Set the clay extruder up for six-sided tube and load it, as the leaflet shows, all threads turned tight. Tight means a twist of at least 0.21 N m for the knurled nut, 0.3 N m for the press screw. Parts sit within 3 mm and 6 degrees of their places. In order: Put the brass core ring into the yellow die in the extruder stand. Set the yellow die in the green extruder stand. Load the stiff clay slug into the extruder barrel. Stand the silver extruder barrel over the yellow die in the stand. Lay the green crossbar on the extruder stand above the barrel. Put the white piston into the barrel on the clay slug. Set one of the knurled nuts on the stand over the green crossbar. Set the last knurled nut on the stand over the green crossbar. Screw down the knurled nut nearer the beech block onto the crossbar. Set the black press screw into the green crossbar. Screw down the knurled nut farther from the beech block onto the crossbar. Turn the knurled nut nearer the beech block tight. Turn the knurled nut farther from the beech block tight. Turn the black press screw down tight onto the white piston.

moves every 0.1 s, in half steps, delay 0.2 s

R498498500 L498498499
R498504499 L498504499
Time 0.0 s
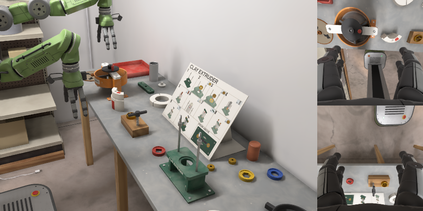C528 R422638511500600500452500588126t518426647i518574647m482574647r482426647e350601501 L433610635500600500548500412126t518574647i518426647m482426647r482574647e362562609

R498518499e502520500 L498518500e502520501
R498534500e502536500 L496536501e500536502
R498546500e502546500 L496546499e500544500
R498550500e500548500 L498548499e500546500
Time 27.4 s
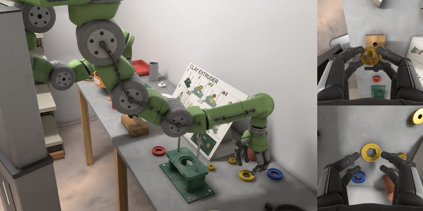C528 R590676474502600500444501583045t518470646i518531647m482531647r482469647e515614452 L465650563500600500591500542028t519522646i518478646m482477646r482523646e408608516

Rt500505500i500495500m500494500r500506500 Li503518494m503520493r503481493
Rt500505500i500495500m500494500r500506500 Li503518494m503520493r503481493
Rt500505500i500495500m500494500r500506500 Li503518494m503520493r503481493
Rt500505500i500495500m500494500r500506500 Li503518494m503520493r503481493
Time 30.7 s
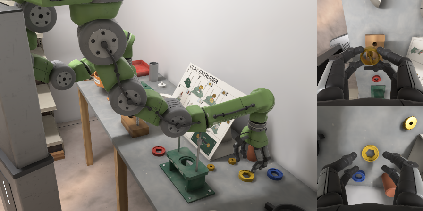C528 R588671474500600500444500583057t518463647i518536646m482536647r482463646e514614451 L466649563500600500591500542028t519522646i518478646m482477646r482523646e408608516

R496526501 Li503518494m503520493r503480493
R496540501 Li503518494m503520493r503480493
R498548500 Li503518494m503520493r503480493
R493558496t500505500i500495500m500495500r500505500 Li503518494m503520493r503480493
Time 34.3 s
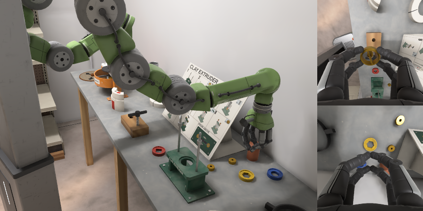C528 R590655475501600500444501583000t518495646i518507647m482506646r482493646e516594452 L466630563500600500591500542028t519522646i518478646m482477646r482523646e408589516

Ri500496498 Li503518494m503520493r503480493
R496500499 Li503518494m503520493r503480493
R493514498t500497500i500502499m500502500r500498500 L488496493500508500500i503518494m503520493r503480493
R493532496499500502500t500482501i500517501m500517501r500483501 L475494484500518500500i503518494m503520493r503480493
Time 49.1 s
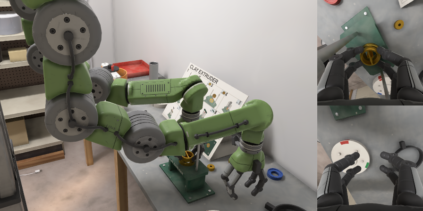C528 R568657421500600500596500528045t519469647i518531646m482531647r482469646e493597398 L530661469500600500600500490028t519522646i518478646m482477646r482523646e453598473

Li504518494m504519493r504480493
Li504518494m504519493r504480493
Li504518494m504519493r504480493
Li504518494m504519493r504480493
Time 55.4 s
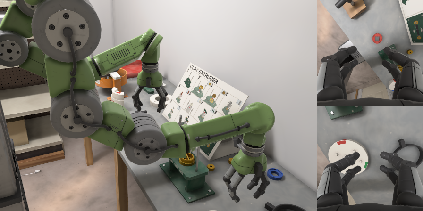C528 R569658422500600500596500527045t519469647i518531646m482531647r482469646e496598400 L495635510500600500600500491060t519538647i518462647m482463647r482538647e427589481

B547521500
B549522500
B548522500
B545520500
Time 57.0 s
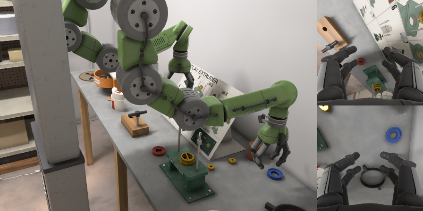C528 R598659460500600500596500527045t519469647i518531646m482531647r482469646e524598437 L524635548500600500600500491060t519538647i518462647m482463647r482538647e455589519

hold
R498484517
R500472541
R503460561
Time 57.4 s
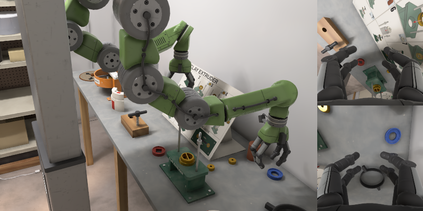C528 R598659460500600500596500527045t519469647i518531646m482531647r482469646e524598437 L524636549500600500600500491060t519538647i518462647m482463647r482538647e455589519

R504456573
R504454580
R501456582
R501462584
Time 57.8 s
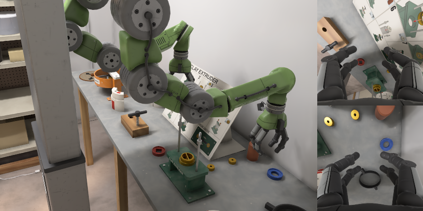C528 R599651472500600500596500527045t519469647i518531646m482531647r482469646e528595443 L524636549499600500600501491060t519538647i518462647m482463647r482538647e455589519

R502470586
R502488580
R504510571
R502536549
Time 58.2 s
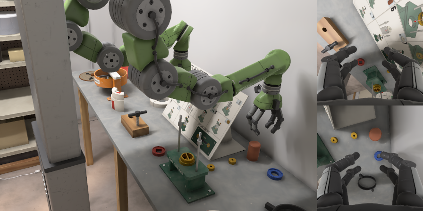C528 R600643491500600499596500527045t519469647i518531646m482531647r482469646e533589452 L524635549500600500600500491060t519538647i518462647m482463647r482538647e455589519

R500556525
R498558507
R498544499
R499524496
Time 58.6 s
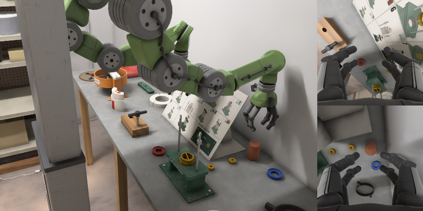C528 R600650503500600499596501527045t519469647i518531646m482531647r482469646e537587459 L524636549500600500600500491060t519538647i518462647m482463647r482538647e455589519

hold
R498500499
hold
R498502499
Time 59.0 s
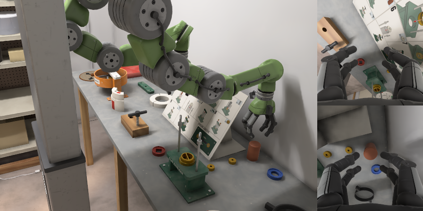C528 R600657503500600500596500527045t519469647i518531646m482531647r482469646e537589459 L524635549500600500600500491060t519538647i518462647m482463647r482538647e455589519

R500516498
R500534500
R500546500
R500552498t500503500i500498501m500497500r500502501
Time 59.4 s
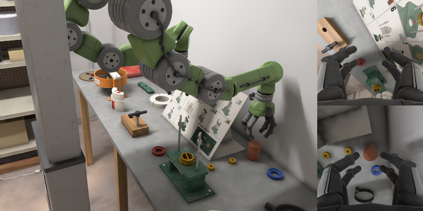C528 R600660503500600500596500527045t519469647i518531646m482531647r482469646e537589459 L524635549500600500600500491060t519538647i518462647m482463647r482538647e455589519

R500542498t500506500i500496501m500495500r500504501
R498528499m500495500r500505500
R498512499t500506500i500495500m500495500r500506500
R498502499t500506500i500494500m500495500r500506500
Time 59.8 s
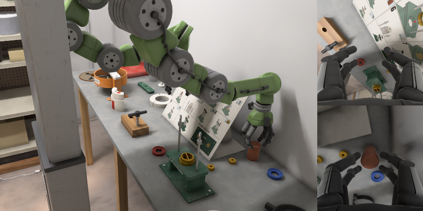C528 R601670503500600500596500527039t519473647i518529647m482528647r482472647e539590460 L524636549500600500600500491060t519538647i518462647m482463647r482538647e455589519

Rt500506500i500494500m500495500r500505500
Rt500501500i500494500m500495500r500506500
Rt500502499i500497499m500497499r500503499
Rt500506497i500493497m500492497r500508497
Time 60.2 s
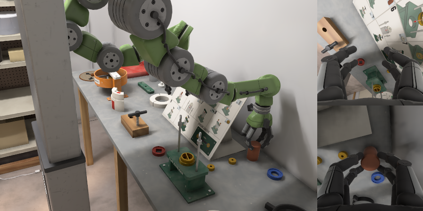C528 R601671503500600500596500527029t519479647i518524647m482524647r482477647e539590460 L524635549500600500600500491060t519538647i518462647m482463647r482538647e455589519

Rt500510496i500488495m500487495r500513495
Rt500511496i500486495m500486495r500515495
R500498498t500510497m500486496
R501496498
hold
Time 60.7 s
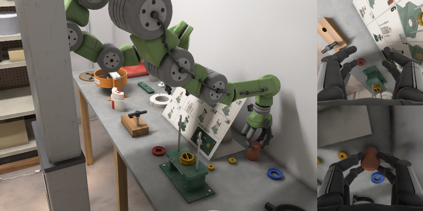C528 R601671503500600500596500527026t519480646i518522646m482523646r482478646e539590460 L524636549500600500600500491060t519538647i518462647m482463647r482538647e455589519

Rt499509497
hold
hold
R498476499
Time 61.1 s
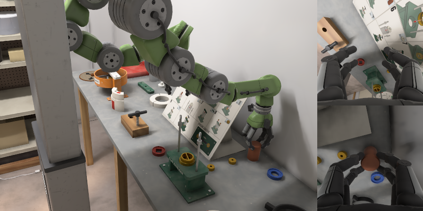C528 R601671503500600500596500527025t519480646i518522646m482523646r482478646e539590460 L524636549500600500600500491060t519538647i518462647m482463647r482538647e455589519

R498452499
R498428499
R495412497
R492402494500498500500
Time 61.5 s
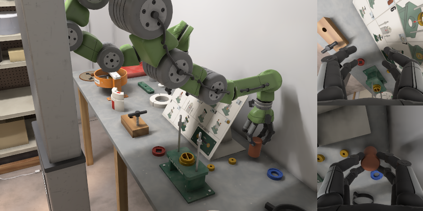C528 R601664503500600500596500527025t519480646i518522646m482523646r482478646e538590460 L524636549499600500600500491060t519538647i518462647m482463647r482538647e455589519

R487400489
R474406478499494502500
R462414464499490502500
R451430455498486500500
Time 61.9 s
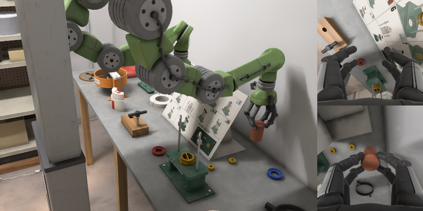C528 R599644501501600501596499528025t519480646i518522646m482523646r482478646e535588458 L524636549499600500600500491060t519538647i518462647m482463647r482538647e455589519

R444444450498486500500
R449462455499488502500
R462476466499490502500
R481490482e484484488 Le502502501
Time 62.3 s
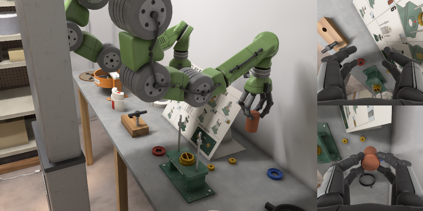C528 R589630492501600501593499537025t519480646i518522646m482523646r482478646e527588451 L524635549499600500600500491060t519538647i518462647m482463647r482538647e455589519

R494498493
hold
hold
hold
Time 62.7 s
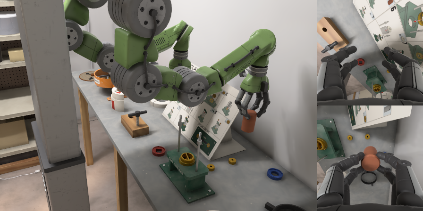C528 R585628489500600500591500540025t519480646i518522646m482523646r482478646e523586448 L524636549499600500600501491060t519538647i518462647m482463647r482538647e455589519

R496496499
hold
R496498499
R496498499
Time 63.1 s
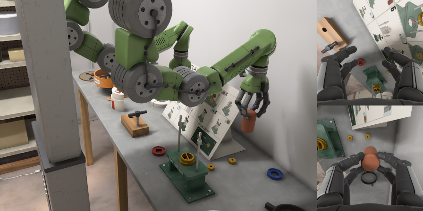C528 R585628489500600500591500540025t519480646i518522646m482523646r482478646e523586448 L524635549500600500600500491060t519538647i518462647m482463647r482538647e455590519

hold
hold
hold
R498498499 B494506498
B485515495
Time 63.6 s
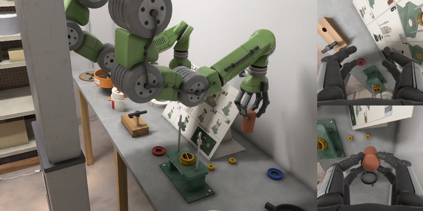C528 R585628489500600500591500540025t519480646i518522646m482523646r482478646e523586448 L524636549500600500600500491060t519538647i518462647m482463647r482538647e455590519

B475525492
B466532490
B460538489
B458541488
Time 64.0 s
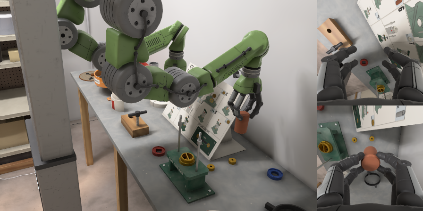C528 R576629489499600500592501539025t519480646i518522646m482523646r482478646e514586449 L517636550499600500599501489060t519538647i518462647m482463647r482538647e448590521

B460540488
B464535489
B471528491
B481519494
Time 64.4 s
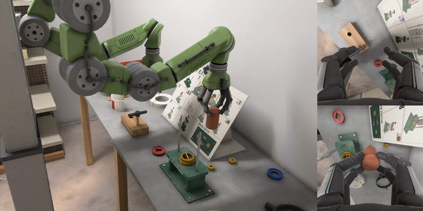C528 R550627492501600500593499535025t519480646i518522646m482523646r482478646e490586454 L493635555500600500599500486060t519538647i518462647m482463647r482538647e426590528

B491510497
B497506499
B497511498
B493521495
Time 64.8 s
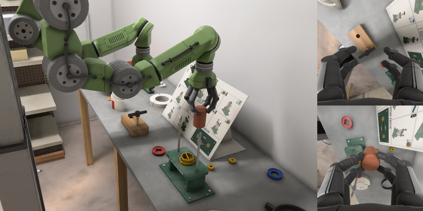C528 R541628494501600500594500534025t519480646i518522646m482523646r482478646e478586457 L485635558500600500599500484060t519538647i518462647m482463647r482538647e415590532

B490532493
B487542491
B485550490
B483555489
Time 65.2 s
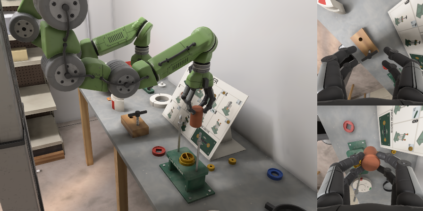C528 R537629498499600501595500532025t519480646i518522646m482523646r482478646e471586462 L481635563499600500598501482060t519538647i518462647m482463647r482538647e410590539

B482557488
B483557487
B483557487
B484554488
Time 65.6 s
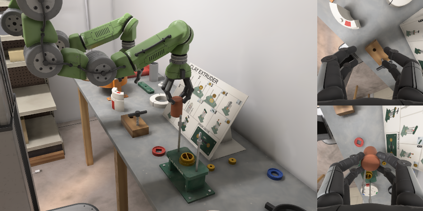C528 R519628515500600500596500529025t519480646i518522646m482523646r482478646e455586479 L466636582500600500598500479060t519538647i518462647m482463647r482538647e396590557

B485549490
B487543491
B489535493
Rt500508498m500485495 B492525495
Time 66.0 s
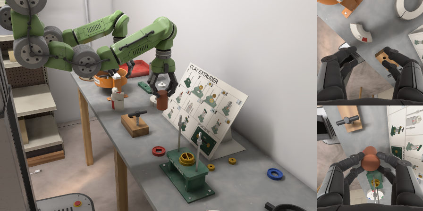C528 R505628529500600500597500526025t519480646i518522646m482523646r482478646e439586496 L454636598500600500597500476060t519538647i518462647m482463647r482538647e383590576

B496515497
B499507498
B503508498
B508517496
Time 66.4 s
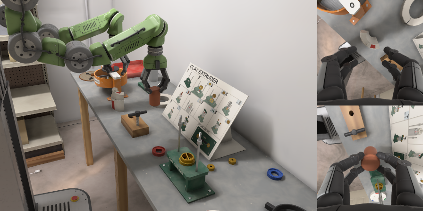C528 R499628535500600500597500524026t519480647i518522646m482523646r482478646e431586505 L449636605500600500597500474060t519538647i518462647m482463647r482538647e377590586

B513530494
B516540492
B519548490
B522554489
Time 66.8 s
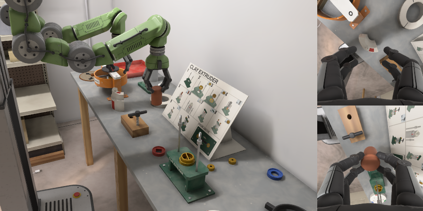C528 R501628540500600501597500523026t519480647i518522646m482523646r482478646e432586512 L452635611499600501596501473060t519538647i518462647m482463647r482538647e378590594

B523556489
B523555489
B521552489
Ri500488496 B519547489
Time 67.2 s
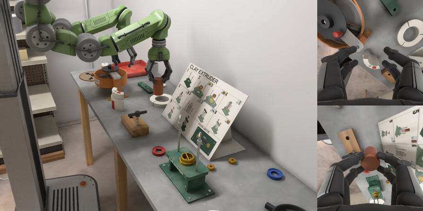C528 R502628565500600500598500520026t519480647i518522646m482523646r482478646e433586534 L456636636500600500595500470060t519538647i518462647m482463647r482538647e382590618

B516539491
B513530494
B508520496
B504509498
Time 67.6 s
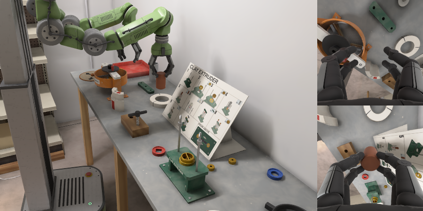C528 R505628581500600500599500517026t519480647i518522646m482523646r482478646e434586554 L461636654499600500594500467060t519538647i518462647m482463647r482538647e386590640

hold
hold
hold
hold
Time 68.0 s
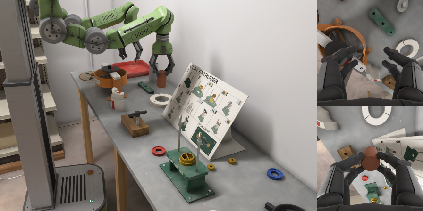C528 R505628584500600500599500516026t519480647i518522646m482523646r482478646e435586559 L462635657500600500594500466060t519538647i518462647m482463647r482538647e387590645

hold
R511480495 L507490519
R524460479 L517480533
R537442466 L531486550
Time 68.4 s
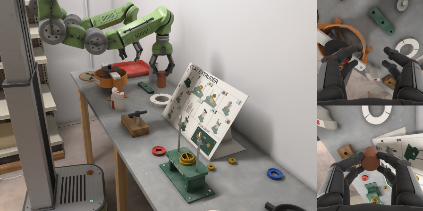C528 R505628583500600500599500516026t519480647i518522646m482523646r482478646e435586559 L462635657499600500594501466060t519538647i518462647m482463647r482538647e387590645

R545434457 L541502564
R549430456 L548514572
R544432462 L549522576
R534444471 L547526579
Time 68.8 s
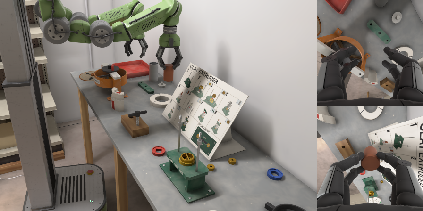C528 R514615576500600500599500516026t519480647i518522646m482523646r482478646e442578559 L470634669499600499594501466060t519538647i518462647m482463647r482538647e396587649

R524460479 L545528577
R510478489e507462496 L544530575e530502521
L546530575
R496496499 L546530573
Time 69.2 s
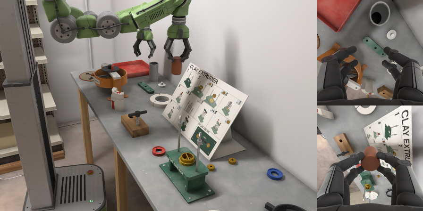C528 R522605570500600500599500516026t519480647i518522646m482523646r482478646e449568557 L481640686499600499594501466060t519538647i518462647m482463647r482538647e408587656

L542530568
L532524554
L522516538
L511508518
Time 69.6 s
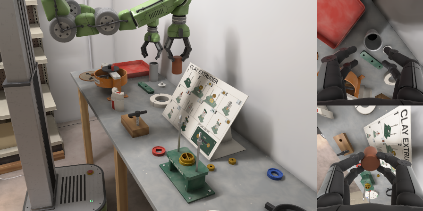C528 R522605570500600500599500516026t519480647i518522646m482523646r482478646e449565556 L490647702498600499594501466060t519538647i518462647m482463647r482538647e421583666

hold
Rt499509497i501488497m501486496r501514496
hold
hold
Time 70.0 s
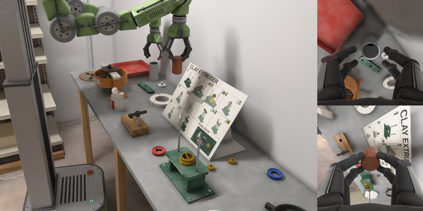C528 R522605570500600500599500516026t519480647i518522646m482523646r482478646e449565556 L493649705499600500594501466060t519538647i518462647m482463647r482538647e425582669

hold
R500498498
L498500499
hold
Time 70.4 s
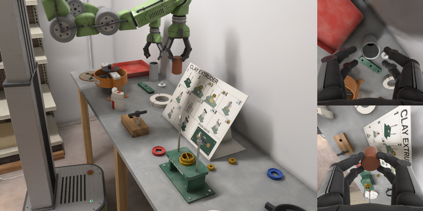C528 R522605570500600500599500516026t519480647i518522647m482523646r482478647e449565556 L493649705499600500594500466060t519538647i518462647m482463647r482538647e425582669

R498498499
hold
R498496499
L497506497e504514501
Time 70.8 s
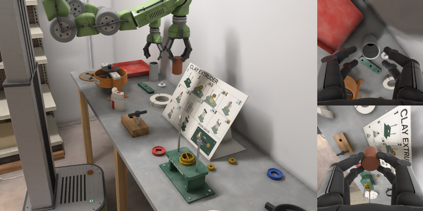C528 R522605570500600500599500516026t519480647i518522647m482523646r482478647e449565556 L493649705500600500594500466060t519538647i518462647m482463647r482538647e424582669

L499522494e504516499
L498538492
L499546494
L497546497t500495500i500505500m500505500r500495500
